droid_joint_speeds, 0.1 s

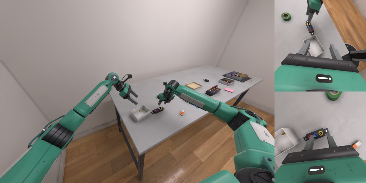R joints 57 61 -53 101 -115 83 35, 638 -409 80, 33 0 -94, -2 -100 -1, 45. L joints 71 0 -53 67 -89 85 -51, 625 -176 188, -24 -66 -71, -94 34 1, 70. Torso joints 567. Camera 141 -30 578, 80 -26 -54, -31 -95 0

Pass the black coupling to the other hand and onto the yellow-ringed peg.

[0.15, 0.10, 0.11, 0.18, 0.16, 0.25, 0.05, 0.51, 0.00, 0.00, 0.00, -0.01, 0.00, 0.00, 0.00, 0.36, -0.001]
